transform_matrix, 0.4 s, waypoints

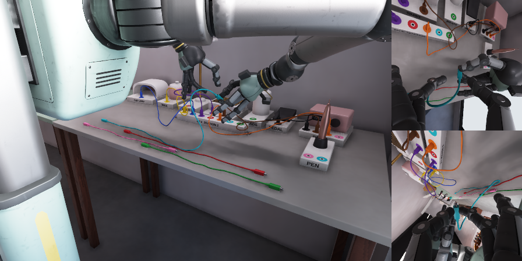R 482 -160 954, -1 87 -49, -77 -32 -55, 7, tips 0 -13 144, 23 78 145, 0 11 146, -23 77 145. L 468 -116 993, 31 -46 -83, -1 -88 48, 39, tips 0 30 145, 23 -103 129, 0 -28 147, -23 -102 129. Base. Camera -255 -529 1180, 77 50 -39, 54 -84 -1
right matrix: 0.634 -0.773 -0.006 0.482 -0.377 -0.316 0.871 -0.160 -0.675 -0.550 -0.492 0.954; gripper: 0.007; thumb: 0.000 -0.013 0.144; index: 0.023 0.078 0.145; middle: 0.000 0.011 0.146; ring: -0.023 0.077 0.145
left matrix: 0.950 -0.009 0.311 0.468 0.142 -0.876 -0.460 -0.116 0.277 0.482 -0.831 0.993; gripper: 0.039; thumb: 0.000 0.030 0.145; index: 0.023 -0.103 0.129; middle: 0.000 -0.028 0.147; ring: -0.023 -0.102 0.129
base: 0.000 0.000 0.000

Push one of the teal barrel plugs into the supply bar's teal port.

right matrix: 0.640 -0.768 -0.002 0.482 -0.364 -0.306 0.880 -0.152 -0.677 -0.562 -0.476 0.953; gripper: 0.000; thumb: 0.000 -0.006 0.141; index: 0.023 0.077 0.145; middle: 0.000 0.000 0.142
left matrix: 0.950 -0.009 0.311 0.468 0.142 -0.876 -0.460 -0.115 0.277 0.482 -0.831 0.993; gripper: 0.040; index: 0.023 -0.104 0.129; ring: -0.023 -0.103 0.129
